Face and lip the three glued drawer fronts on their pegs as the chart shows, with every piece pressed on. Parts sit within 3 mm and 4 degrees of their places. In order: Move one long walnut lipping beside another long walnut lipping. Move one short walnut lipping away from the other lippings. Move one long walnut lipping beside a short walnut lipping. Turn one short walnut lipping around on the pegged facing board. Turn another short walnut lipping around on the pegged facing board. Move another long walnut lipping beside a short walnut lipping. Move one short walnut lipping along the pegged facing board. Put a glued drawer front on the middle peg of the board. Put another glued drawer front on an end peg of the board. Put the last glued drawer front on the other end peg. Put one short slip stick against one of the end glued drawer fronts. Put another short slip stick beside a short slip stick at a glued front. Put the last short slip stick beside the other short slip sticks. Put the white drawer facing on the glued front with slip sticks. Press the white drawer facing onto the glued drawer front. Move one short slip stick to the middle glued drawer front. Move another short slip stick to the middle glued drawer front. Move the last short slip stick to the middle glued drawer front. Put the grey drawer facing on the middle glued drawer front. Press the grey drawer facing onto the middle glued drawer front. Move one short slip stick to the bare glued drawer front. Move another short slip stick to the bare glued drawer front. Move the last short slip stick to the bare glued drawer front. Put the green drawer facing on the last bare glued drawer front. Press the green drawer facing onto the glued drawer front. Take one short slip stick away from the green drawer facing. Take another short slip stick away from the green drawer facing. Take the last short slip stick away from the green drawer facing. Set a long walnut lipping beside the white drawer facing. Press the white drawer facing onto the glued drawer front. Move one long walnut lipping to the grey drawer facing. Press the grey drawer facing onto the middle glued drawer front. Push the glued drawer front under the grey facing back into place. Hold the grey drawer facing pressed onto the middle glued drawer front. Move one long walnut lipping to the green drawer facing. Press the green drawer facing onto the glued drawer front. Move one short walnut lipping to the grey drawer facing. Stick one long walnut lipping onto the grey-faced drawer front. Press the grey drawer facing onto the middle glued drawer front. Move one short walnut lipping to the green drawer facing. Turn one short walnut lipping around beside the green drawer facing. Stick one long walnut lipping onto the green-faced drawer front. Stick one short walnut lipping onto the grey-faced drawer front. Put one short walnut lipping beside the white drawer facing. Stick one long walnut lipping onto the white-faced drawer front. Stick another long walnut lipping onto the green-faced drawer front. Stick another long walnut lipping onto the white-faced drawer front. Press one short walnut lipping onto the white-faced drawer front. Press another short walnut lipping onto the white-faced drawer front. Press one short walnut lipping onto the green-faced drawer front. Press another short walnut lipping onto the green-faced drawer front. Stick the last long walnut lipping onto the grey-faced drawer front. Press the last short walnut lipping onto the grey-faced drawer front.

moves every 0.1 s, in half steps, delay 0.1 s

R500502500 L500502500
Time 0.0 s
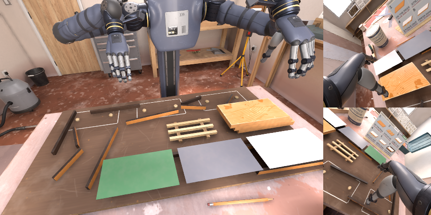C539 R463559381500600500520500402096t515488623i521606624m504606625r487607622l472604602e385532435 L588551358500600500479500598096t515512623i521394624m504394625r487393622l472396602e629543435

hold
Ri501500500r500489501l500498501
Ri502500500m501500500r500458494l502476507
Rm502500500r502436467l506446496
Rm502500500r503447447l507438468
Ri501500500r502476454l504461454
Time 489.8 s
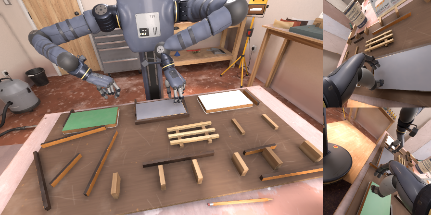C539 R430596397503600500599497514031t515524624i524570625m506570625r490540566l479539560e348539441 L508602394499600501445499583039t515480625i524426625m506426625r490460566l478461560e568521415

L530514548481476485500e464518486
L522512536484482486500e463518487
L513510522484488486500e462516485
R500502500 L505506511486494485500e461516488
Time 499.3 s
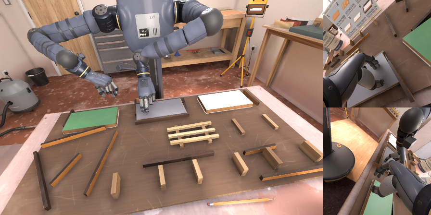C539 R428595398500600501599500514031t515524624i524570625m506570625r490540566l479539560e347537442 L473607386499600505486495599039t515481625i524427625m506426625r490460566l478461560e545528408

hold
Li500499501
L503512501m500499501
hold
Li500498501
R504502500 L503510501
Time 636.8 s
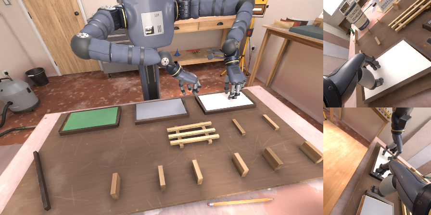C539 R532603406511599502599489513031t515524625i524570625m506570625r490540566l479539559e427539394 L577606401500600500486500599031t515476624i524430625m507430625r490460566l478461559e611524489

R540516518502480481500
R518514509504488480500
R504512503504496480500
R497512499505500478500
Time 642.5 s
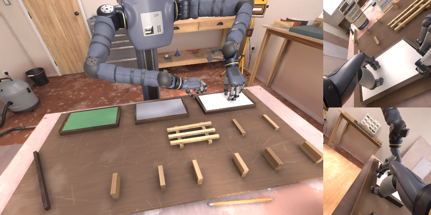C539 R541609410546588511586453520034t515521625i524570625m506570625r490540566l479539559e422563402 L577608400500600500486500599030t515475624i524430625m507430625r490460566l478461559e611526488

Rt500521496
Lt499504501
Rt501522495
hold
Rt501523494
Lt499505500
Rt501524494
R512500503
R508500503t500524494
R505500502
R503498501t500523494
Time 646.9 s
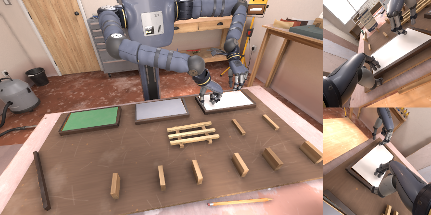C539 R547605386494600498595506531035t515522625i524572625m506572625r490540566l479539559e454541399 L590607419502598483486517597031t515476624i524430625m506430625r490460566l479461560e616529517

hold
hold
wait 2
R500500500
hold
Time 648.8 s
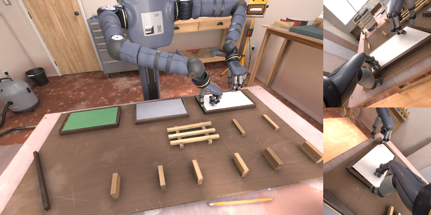C539 R547608386495600498595506531035t515522625i523571625m506572625r490540566l479539559e454543399 L590609421502598482486519597032t514476624i524429625m506428625r490460566l479461560e616531518

L499512507t501500500
Ri501502501 L499514507m500504500
L500510504m500503500
L499510507
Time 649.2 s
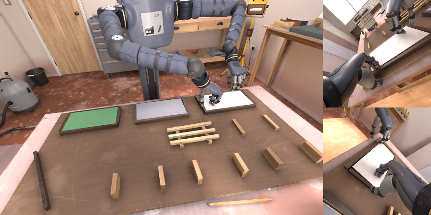C539 R547607386495600498595505531035t515522625i524571626m506572625r490540566l479539559e454543399 L589609422502598482486519597032t515477624i524430625m506429626r490460566l479461560e616531519

R500510500 L499510507m500504500
Ri500503500 Lm500505499
hold
hold
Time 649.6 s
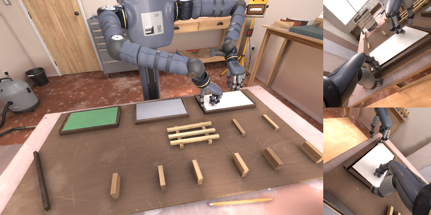C539 R548608386495600498595505531035t515522625i524571625m506572625r490540566l479539559e454543399 L589609422502598482486519597031t515477624i524430625m506430626r490460566l479461560e615531520

hold
hold
R500500500i500504501e503486496 L501510506m500504499
R500492500 L502510508
R502478499i500502500 L503508510i500499500
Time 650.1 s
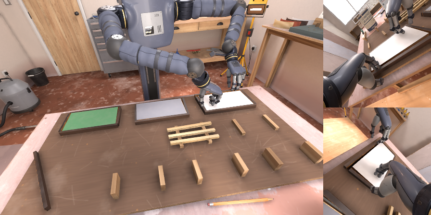C539 R547607386494600498595506531036t515522625i524573626m506572625r490540566l479539559e454542399 L589609423502598482486518597031t515477624i524431625m506430625r490460566l479461560e615531520

R500470500i500498500 L503508512
R500480500i500498499 L502508513
R500494500i500498500 L501506511
L501504506
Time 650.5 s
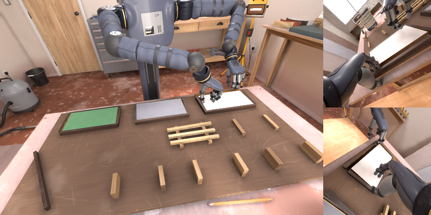C539 R547602386494600498595506531036t515522625i524572625m506572625r490540566l479539559e454539398 L590609425502598482486518597031t515476624i524430625m507431625r490460566l479461560e615531523

L500500504
L494494501i500501500m499501500
L487488495m500499501
L480486490m500497501e501490484
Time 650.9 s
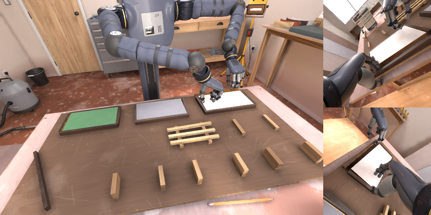C539 R548602386494600498595506531036t515522625i524572626m506572625r490540566l479539559e454539398 L589608425502598482486518597030t515476624i524430625m506433625r490460566l479461560e615530523

L476486487
L482492491
hold
hold
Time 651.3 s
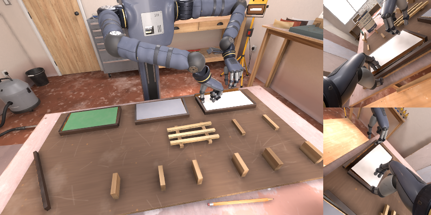C539 R547602386494600498595506531036t515522625i524572626m506572625r490540566l479539559e454539398 L585605423502598483486517597031t515476624i524431625m506431626r490460566l479461560e616529520

hold
L479500494503500501500
L457498485504500500500
L436502478
L426510476499500498500
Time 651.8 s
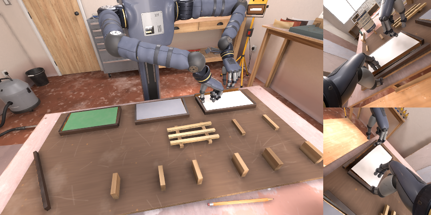C539 R547602386494600498595506531036t515522625i524572626m506572625r490540566l479539559e454539398 L579605421502599484486516598031t515476624i524431625m506430626r490460566l479461560e616530513

L443512483492500497500
L469510495486500498500
L487508502481500498500
L495506504479500499500e501512515
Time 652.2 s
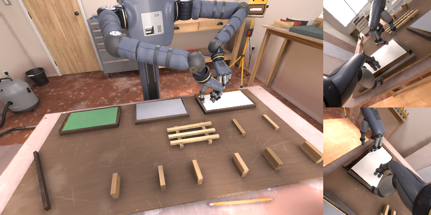C539 R547602386494600498595506531036t515522625i524572626m506572625r490540566l479539559e454539398 L569606418503597477486523596031t515476624i524431625m506430626r490460566l479461560e615535508

L499506503479500499500
L501508502480500496500
L501508502483500497500
L501506502484500499500
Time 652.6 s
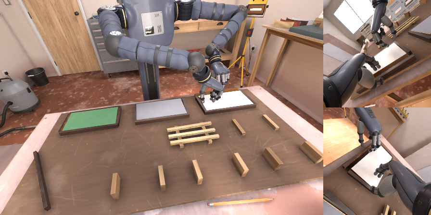C539 R547602386494600498595506531036t515522625i524572626m506572625r490540566l479539559e454539398 L569607418505593463487537592031t515476624i524431625m506430626r490460566l479461560e615538511

L501504502488500499500
hold
hold
L499512498
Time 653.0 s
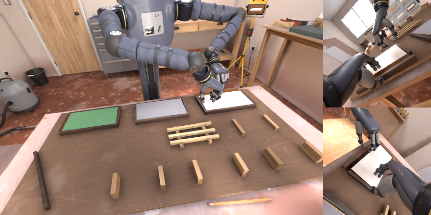C539 R547602386494600498595506531036t515522625i524572626m506572625r490540566l479539559e454539398 L569607418506590457487543589031t515476624i524431625m506430626r490460566l479461560e614540512

L498520496502502499500
L500516491
L502508486
L502504486
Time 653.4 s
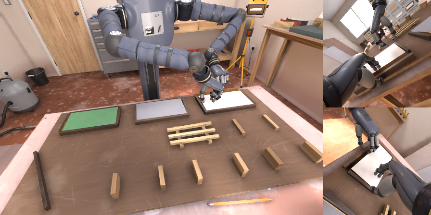C539 R547602386494600498595506531036t515522625i524572626m506572625r490540566l479539559e454539398 L568610417506590458488543590031t515476624i524431625m506430626r490460566l479461560e614541511

L502502486
L502502486t500499500
L503504483t500497500
Lt500494499
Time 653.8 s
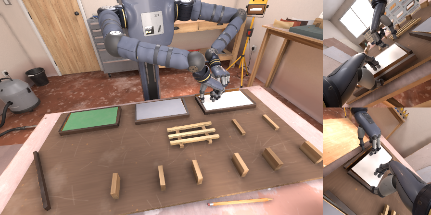C539 R547602387494600498595506531036t515522625i524572626m506572625r490540566l479539559e454539398 L569609415506591458488542590035t515481625i524431625m506430626r490460566l479461560e614541509

Lt501491499
Lt501489499
Lt502488499
Lt502486498
L505508491t502485498
L505508491t502486498i500498500m500498500
L505508496t502486498
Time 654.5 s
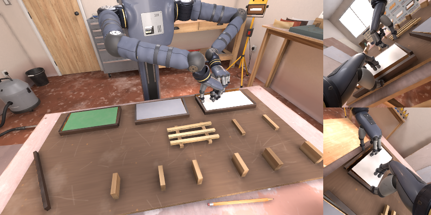C539 R547602387494600497595506531036t515522625i524572626m506572625r490540566l479539559e454539398 L569609414505591459488541590037t514483625i524431625m506430626r490460566l479461560e614541508

L502508499t503485497
L501506502t502485497
L500504504t503486497
L500502504t502491498
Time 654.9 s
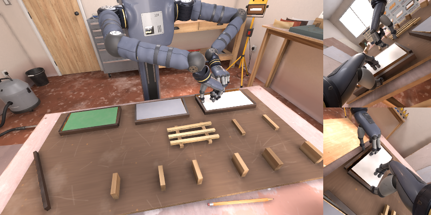C539 R547602386494600498595506531036t515522625i524572626m506572625r490540566l479539559e454539398 L569610415506591459488542590028t516472623i524429625m506429626r490460566l479461560e614541509

L498500510497500499500t499506501
L496498511t498510502
L498496510
Lt499505501
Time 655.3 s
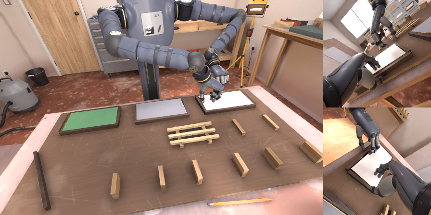C539 R547602386494600498595506531036t515522625i524572626m506572625r490540566l479539559e454539398 L568609417506590457488543589031t515475623i524429625m506429626r490460566l479461560e614541510

hold
hold
L503504492
L506504484
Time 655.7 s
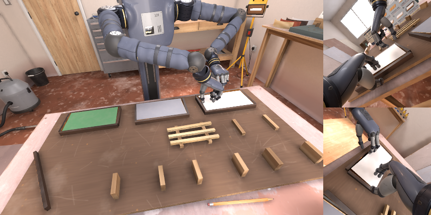C539 R547602386494600498595506531036t515522625i524572626m506572625r490540566l479539559e454539398 L569609417506590457488543589034t515478624i524429625m506429626r490460566l479461560e614541511

L506504484500498500500e499494485
L503506488
L501504488
L501504488
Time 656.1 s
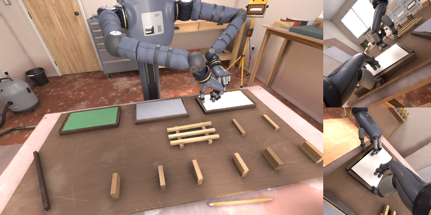C539 R547602386494600498595506531036t515522625i524572626m506572625r490540566l479539559e454539398 L569609414506590457487543589034t515478624i524429625m506429626r490460566l479461560e614541508

L501502488
L501502488
L503502488
L503502488
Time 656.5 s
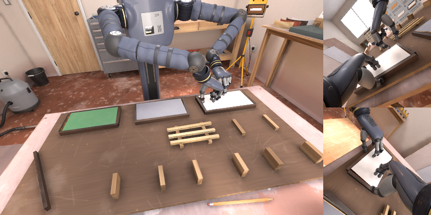C539 R547602386494600498595506531036t515522625i524572626m506572625r490540566l479539559e454539398 L570609411506590457487543589034t515478624i524429625m506429626r490460566l479461560e614541506

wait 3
Lt501497500
hold
Lt501496500
hold
Lt500495500
Lt500497500m500501500
L500504496t500493499i500502500m500503499l500500499
L501504493t501488497i499505499m500506498r500500497l500500497
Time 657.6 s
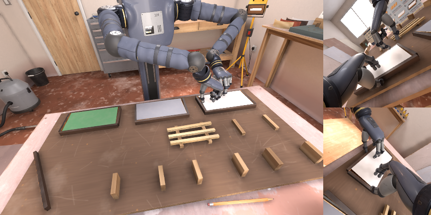C539 R547602387494600498595506531036t515522625i524572626m506572625r490540566l479539559e454539398 L570609410506590458487543589036t515480625i524429625m506429626r490460566l479461560e613541505

Lt501489498i499504499m500504498
Lt501492499i500501500m500501500r500500497
L501500502t501492499r500500497l500499498
L501498511
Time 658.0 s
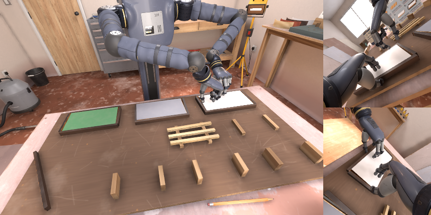C539 R547602387494600498595506531036t515522625i524572626m506572625r490540566l479539559e454539398 L570609410506590458487543590031t515479624i523432625m506433624r490460563l479461557e613541505

L499500516501500502500t500498500i500498501m500497501r500500502l500501503
L497500517503500501500i500499500r500499504l501502503
L498500514507500501500i500499500
L498500510512500501500r500500502l500500502
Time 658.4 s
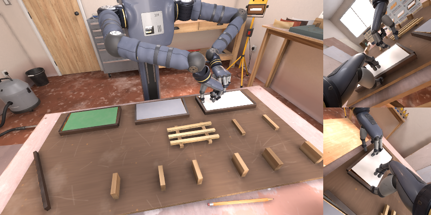C539 R547602386494600498595506531036t515522625i524572626m506572625r490540566l479539559e454539398 L569609413506591459487541590030t515476624i524431625m506430625r490459564l479461558e614541508

L499500507512500501500
L499500507512500501500
L498500510512500503500
L497500508512500503500
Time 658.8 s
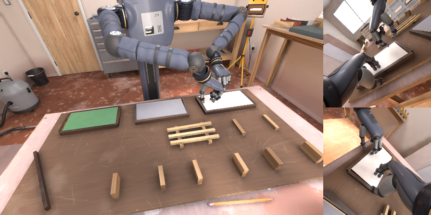C539 R547602386494600498595506531036t515522625i524572626m506572625r490540566l479539559e454539398 L569608415505594467486533593031t515476624i524430625m506430625r490460566l478461560e614538508

L499500507512500501500
L499500507512500501500e502482495
L499500507510500502500
L499500507510500502500
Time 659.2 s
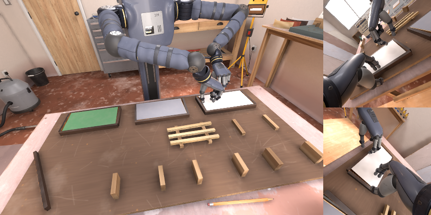C539 R547602386494600498595506531036t515522625i524572626m506572625r490540566l479539559e454539398 L569608418503597476486525596031t515476624i524430625m506430625r490460566l478461560e615536507

L500502504
hold
L500502500502500499500
L500502500
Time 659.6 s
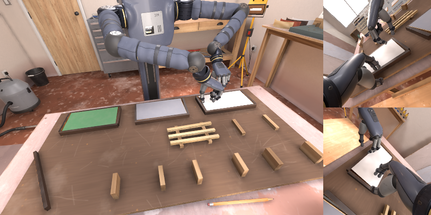C539 R547602386494600498595506531036t515522625i524572626m506572625r490540566l479539559e454539398 L569608418503598479486521597031t515476624i524430625m506430625r490460566l478461560e615534506

hold
hold
L500506500
L500508500
L499508498
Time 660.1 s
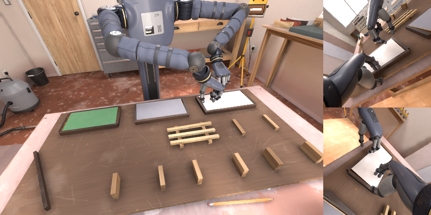C539 R547602386494600498595506531036t515522625i524572626m506572625r490540566l479539559e454539398 L569609419503598480486520597031t515476624i524430625m506430625r490460566l478461560e615534506

L500506500
L501506502
L500506504
L501506506
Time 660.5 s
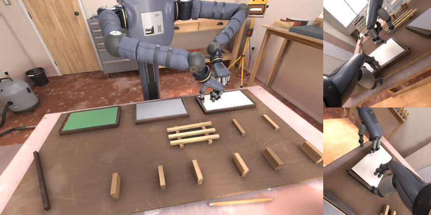C539 R547602386494600498595506531036t515522625i524572626m506572625r490540566l479539559e454539398 L569609418503598479486521597031t515476624i524430625m506430625r490460566l478461560e615535506

L499506507m500501500
hold
Lm500503500
hold
hold
Lm500503499
Lm500504499
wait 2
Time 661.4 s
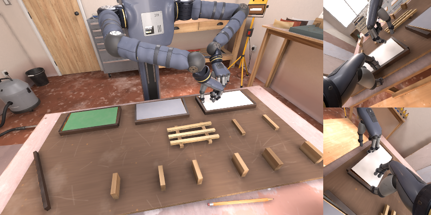C539 R547602386494600498595506531036t515522625i524572626m506572625r490540566l479539559e454539398 L569609419503598479486521597031t515476624i524430625m506430625r490460566l478461560e615535507

R495502504502506495500t500503499i500498499 L501498502
R487504511504510489500t501508499i500495499m500497500r500500499l500501499 L501490502
R477506518506514484500t500502500i500498500m500499500r500501500l500501500 L498476501m500500501
R473506522505518478500t500507499i500496499m500497499r500501499l500500499 L497468499m500498500
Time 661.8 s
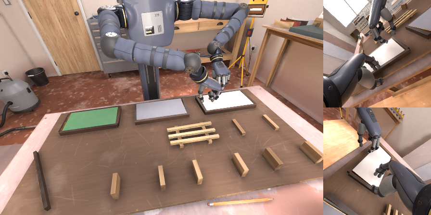C539 R546602388499600500596501526029t515526624i524569625m506571625r490540566l478539559e450540397 L569607420503598480486520597030t515476624i524430625m506432625r490460566l478461560e615534507

R475508521505518478500t499497500i500501500m500499500r500500501l500500501 L500478500m500498500e501480502
R480510519505514478500 Le501490502
R489510510506508479500
R495508503504502480500t500498501e466520503
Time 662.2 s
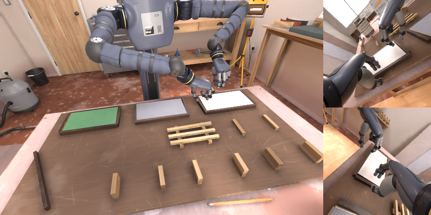C539 R541604392518598503597482514030t515525624i524569625m506570625r490540566l478539560e433544395 L569603420503598480486520597031t515476624i524430625m506430625r490460566l478461560e615532508

R496506502504500480500l501500500
R496506500502500481500
R497508499502500481500
R498506501504500480500
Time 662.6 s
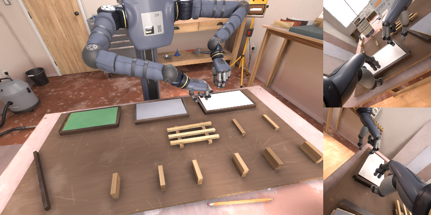C539 R541604393530595504594469513031t515524625i524569625m506569625r490540566l479539560e428549396 L569603420503598480486520597031t515476624i524430625m506430625r490460566l478461560e615532508

R497506499503500483500
R499506498502500486500
hold
R500504500501500497500
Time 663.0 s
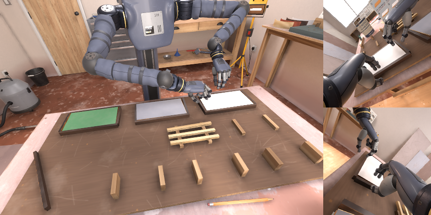C539 R541605393541591506590458513031t515524625i524569625m506569625r490540566l479539560e424557400 L569603420503598480486520597031t515476624i524430625m506430625r490460566l478461560e615532508

hold
hold
hold
R499516498499500498500
R499530498
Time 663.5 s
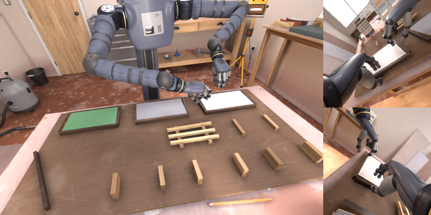C539 R541605393542591506590458513031t515524625i524569625m506569625r490540566l479539560e424559400 L569603420503598480486520597031t515476624i524430625m506430625r490460566l478461560e615532508

R502530499
R507518501
R512508501
R512504503
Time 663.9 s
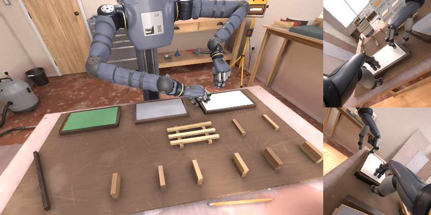C539 R542610392543590506589457513031t515524625i524569625m506569625r490540566l479539560e425563402 L569603420503598480486520597031t515476624i524430625m506430625r490460566l478461560e615532508

R512504501
R512504501
R509504500
hold
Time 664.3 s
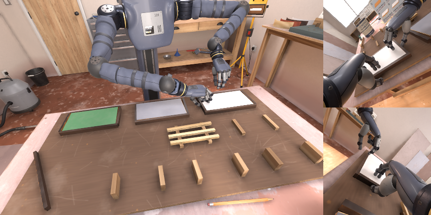C539 R544610393543590506589457513032t515523625i524569625m506569625r490540566l479539560e427563402 L569603420503598480486521597031t515476624i524430625m506430625r490460566l478461560e615532508

Rt500502499
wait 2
Rt499503499
R501504502
R493502499t499504500 L503502496507496501500
R484496499 L508500494512490503500
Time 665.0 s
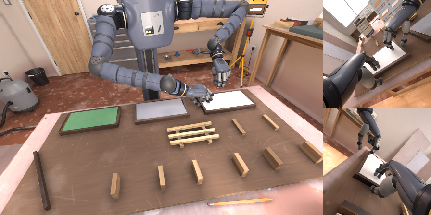C539 R544610393542590506589457513033t515522624i524569625m506569625r490540566l479539560e427563402 L568603420503598480486520597031t515476624i524430625m506430625r490460566l478461560e615532508

R486480498e482480491 L516498488515480504500
R493468499t500499500e489470486 L522498485515470504500
R499476498e495476489 L525498483513464505500
Re498490496 L527498482512464503500
